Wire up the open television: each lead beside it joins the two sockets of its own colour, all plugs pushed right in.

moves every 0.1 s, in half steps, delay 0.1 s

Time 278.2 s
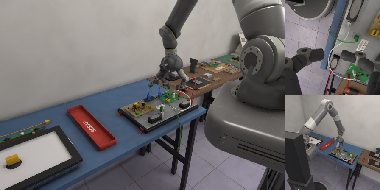C527 R542609480513598487416518552031t500472658i530625657m500526660r470625657e564464436

R555516437499404519500
R555526437502404518500
R553538439505406515500
R547562447510414514500
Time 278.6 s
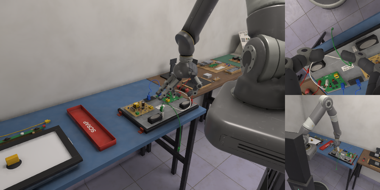C527 R554613466505600495402504480031t500472658i530625657m500526660r470625657e578457431

R540586455511424515500
R525592469510450514500
R507584486507478511500
R501580496507492509500
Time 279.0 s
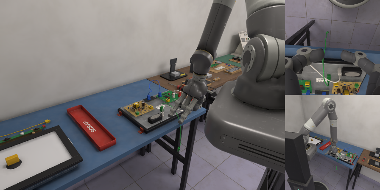C527 R562630457494600503427498431031t500472658i530625657m500526660r470625657e579464438

R499586502507496509500e418582555
R500598506507498509500e439602560
R502610507508500512500e465618566
R499614508508500512500e498626563
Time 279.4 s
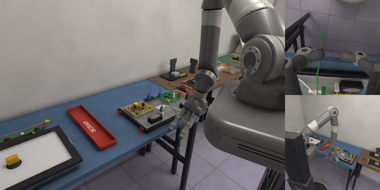C527 R562649456487599506431495428031t500472658i530625657m500526660r470625657e564482451

R497614507508500512500e511628555
R498596506507502511500e509608540
R499572504505502508500e508584524
R499540502e508548512
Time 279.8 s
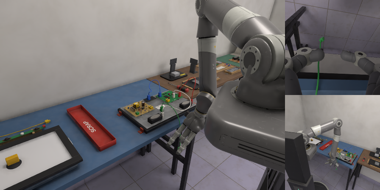C527 R561673457478597511432493427031t500472658i530625657m500526660r470625657e564509463

hold
hold
hold
R503520516501480509500
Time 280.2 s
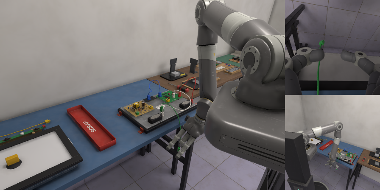C527 R561678458476596513432493427031t500472658i530625657m500526660r470625657e566515464

R508542531504462518500
R515552540506454524500e571566516
R514556542509450527500e539578510
R512556541511450528500
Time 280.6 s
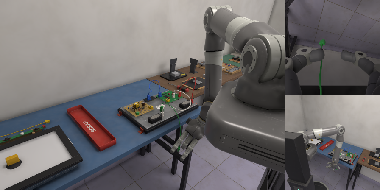C527 R562686463463593508452489413031t500472658i530625657m500526660r470625657e577524467

R512552536512454526500e523588500
R512546530511462523500e523582496
R504528517507476515500
R504510508504492506500
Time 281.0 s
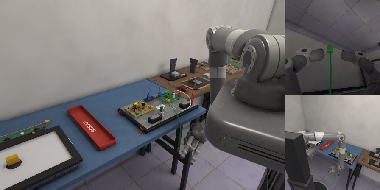C527 R564697471445583499487490401031t500472658i530625657m500526660r470625657e583543467

hold
hold
hold
hold
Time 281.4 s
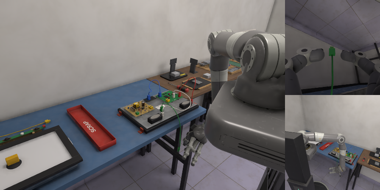C527 R565698472443582498491492401031t500472658i530625657m500526660r470625657e584545467

R481508499499500502500
R462516499
R457516501
R461510502
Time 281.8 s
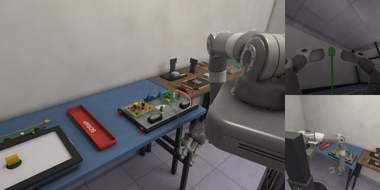C527 R561700472442581498491491401031t500472658i530625657m500526660r470625657e583547466

R477504500
R494500500
hold
R500500500
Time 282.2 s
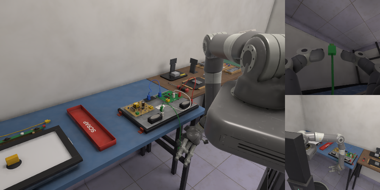C527 R555701472442581498491491401031t500472658i530625657m500526660r470625657e579548466

Rt500504500m500496500
R500500500500498500500t500505500m500495500
Rm500495500
R500502500t500504500m500495500
Rm500495500
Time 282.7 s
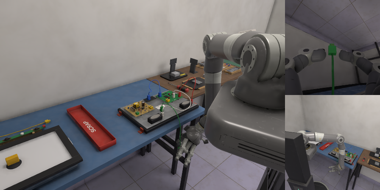C527 R555701472442581498492491401023t500476658i530625657m500522660r470625657e579548466

Rt500503500m500495500
Rt500503500m500495500
Rt500504500m500495500
Rt500504499m500495500
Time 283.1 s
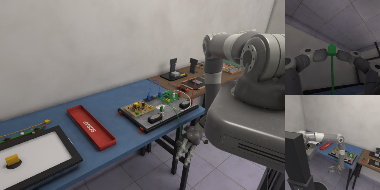C527 R555702472442581498492491401015t500478659i530625657m500517660r470625657e579548466

Rt500504497i500499501m500493496r500498502
Rt500511492i500496504m500481487r500493506
Rt500518488i500492507m500471478
Rt500519488i500491508m500470478r500492506
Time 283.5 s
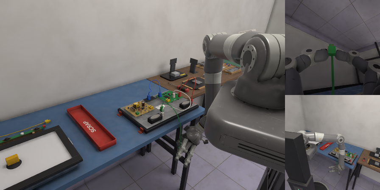C527 R555702472442581498492491401011t500481658i530624658m500515660r470623658e579548466

Rt500519488i500492507m500470479r500492506
Ri500491506r500492506
Ri500493505r500492505
Rt500515492i500497502m500476486r500495503
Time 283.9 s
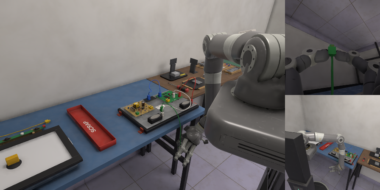C527 R555702472442581498492491401009t500482657i530613667m500514659r470613666e579548466

Rt500505498i500506496m500491496r500501499
Rt500499500i500508494m500500501r500506496
Rt500498500m500502500
Rt500497499m500503499
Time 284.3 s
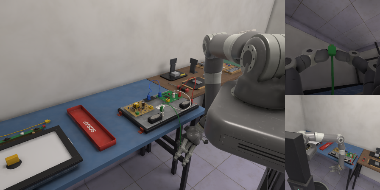C527 R555702472442581498492491401011t500481657i530610669m500515660r470611667e579548466

Rt500496500m500503499
Rt500490502i500510493m500510500r500505496
Rt500492501r500508494
Rt500495500i500507494m500507500r500508494
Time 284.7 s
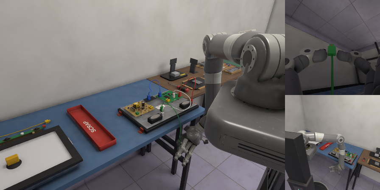C527 R555702472442581498492491401020t500476657i530611668m500519659r470615665e579548466

Ri500505496m500502501r500506495
Ri500505496r500503497
Rr500502498
Ri500505496
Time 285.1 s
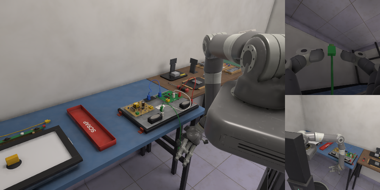C527 R555702472442581498492491401031t500471657i530617663m500526660r470623658e579548466

Ri500505496
hold
hold
R504498501501498503500
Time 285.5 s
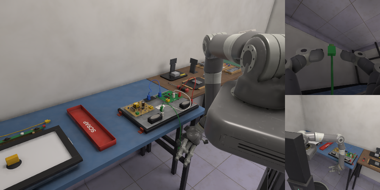C527 R555702472442581498492491401031t500471657i530623658m500526660r470624657e579548466

R504496501
hold
hold
R500500500
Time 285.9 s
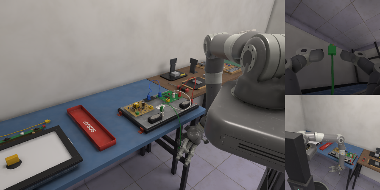C527 R556701473441581498493492401031t500471657i530624657m500526660r470624657e580548466

hold
Rt500504501m500495500
Rt500505501
R500500500498500499500t500505500m500495499
Rt500504500m500495500
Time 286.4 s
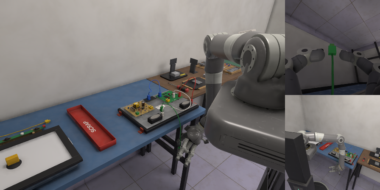C527 R556701473441581498493492401026t500473658i530624657m500523660r470624657e580548466

Rt500503500m500495500
Rt500503500m500495500
Rt500504500m500495500
Rt500504500m500495500
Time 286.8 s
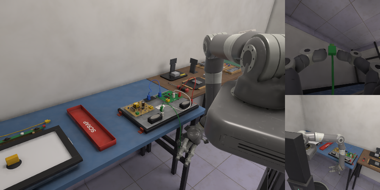C527 R556701473441581497493491401017t500477658i530624657m500517660r470624657e580548466

Rt500504500m500495500
Rt500506495i500497502m500489493r500497503
Rt500514491i500494505m500477484r500493506
Rt500519486i500493506m500469475r500493506
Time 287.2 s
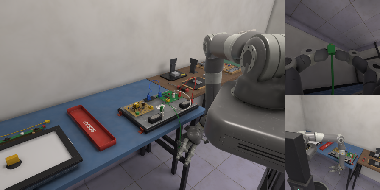C527 R556701473441581497493491401011t500480659i530624658m500514661r470624657e580548466

Rt500519488i500492506m500471479r500492506
Rt500520488i500492506m500469479r500492506
Ri500492506r500492506
Ri500492505r500492505
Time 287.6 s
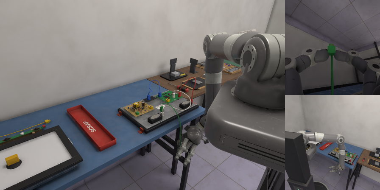C527 R556701473441581497493491401009t500481657i530615665m500513659r470615665e580548466

Rt500520487i500492505m500469478r500492505
Ri500508494r500508494
Ri500518487r500518487
hold
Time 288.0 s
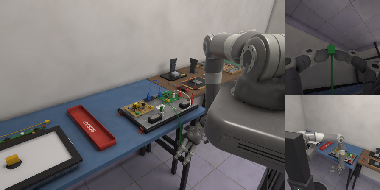C527 R556701473441581497493491401009t500481658i530608669m500513660r470608669e580548466

Ri500511491r500511491
hold
hold
hold
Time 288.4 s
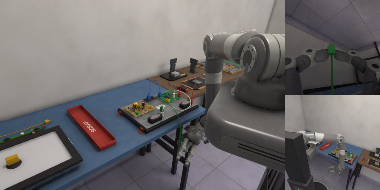C527 R556701473441581497493491401009t500481658i530627655m500513660r470626655e580548466

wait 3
R505490493496516488500
R509480486491534473500
R509472482489546466500
R512468479491552462500e455428500
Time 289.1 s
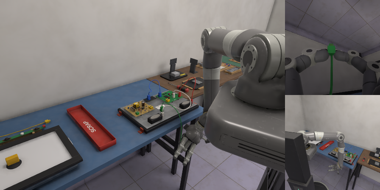C527 R557699471452588502475489404009t500481658i530627655m500513660r470626655e576542467

R513458477492554463500
R511440476495552466500
R510424480497546467500
R506404489496528475500e442392468
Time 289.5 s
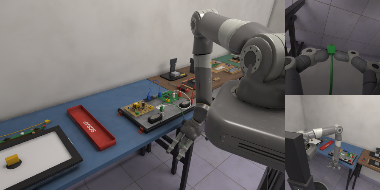C527 R561688466479597512437496423009t500481658i530627655m500513660r470626655e563526466

R501386496495510485500e495374468
R502374501493502491500e522364463
R499370502492500493500e544362457
R497372503492498493500e566368450
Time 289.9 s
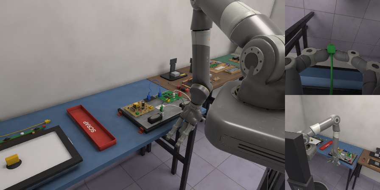C527 R562662465491599509430500429009t500481658i530627655m500513660r470626655e557499458

R499372504490498492500
R493372506492500493500
R484374509496500494500
R453392512498502499500e554430437
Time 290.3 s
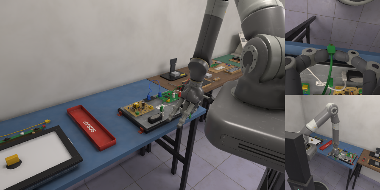C527 R560634465496600504430500429009t500481658i530627655m500513660r470626655e574472445

R418414519504504506500e513452449
R394444522508504512500e482472468
R380466524511506515500
R376478524513506518500
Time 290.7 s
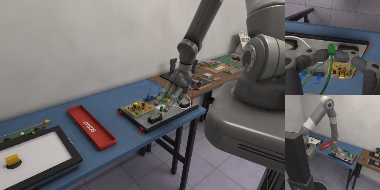C527 R542618469491599508428500431009t500481658i530627655m500513660r470626655e577459433

R376480524515504518500
R378482523515506518500
R376484522515506518500
R384506525513504518500
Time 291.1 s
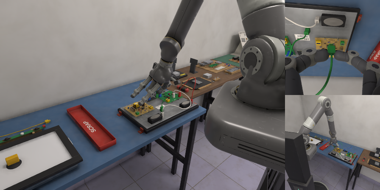C527 R514613474480596519424497435009t500481658i530627655m500513660r470626655e563459430

R396536527511504515500
R426570528509502510500
R459598523
R487596517
